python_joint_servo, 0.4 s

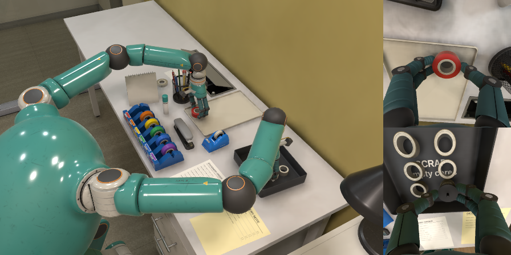R joints 116 81 -75 82 -82 92 -44, 597 -362 48, 0 -1 -100, -31 -95 1, 32, tips 0 -25 145, 12 24 147, -12 24 146. L joints 133 35 -96 54 -70 83 124, 656 47 26, 0 -1 -100, 19 98 -1, 46, tips 0 32 146, 12 -31 147, -12 -31 147. Torso joints 273. Base. Camera -111 -808 985, 48 56 -68, 76 -65 0
right.servo_j([2.017, 1.407, -1.301, 1.423, -1.438, 1.600, -0.763])
right.gripper.move(0.032)
right.move_thumb(0.000, -0.025, 0.145)
right.move_index(0.012, 0.024, 0.147)
right.move_middle(-0.012, 0.024, 0.146)
left.servo_j([2.325, 0.617, -1.673, 0.943, -1.224, 1.451, 2.165])
left.gripper.move(0.046)
left.move_thumb(0.000, 0.032, 0.146)
left.move_index(0.012, -0.031, 0.147)
left.move_middle(-0.012, -0.031, 0.147)
torso.move(0.273)
base.move(0.000, 0.000, 0.000)

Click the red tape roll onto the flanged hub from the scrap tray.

right.servo_j([2.066, 1.400, -1.250, 1.412, -1.368, 1.666, -0.757])
right.gripper.move(0.017)
right.move_thumb(0.000, -0.017, 0.143)
right.move_index(0.012, 0.018, 0.145)
right.move_middle(-0.012, 0.018, 0.145)
left.servo_j([2.340, 0.795, -1.575, 1.156, -1.180, 1.375, 2.075])
left.gripper.move(0.031)
left.move_thumb(0.000, 0.015, 0.141)
left.move_index(0.012, -0.018, 0.144)
left.move_middle(-0.012, -0.017, 0.144)
